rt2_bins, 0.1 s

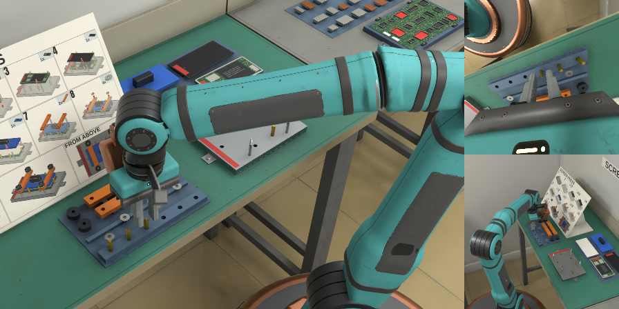R 281 338 47, 0 0 -100, 0 100 0, 20. Camera -451 742 984, 57 -46 -68, -58 -81 6

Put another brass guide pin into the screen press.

0 128 128 126 128 128 128 209
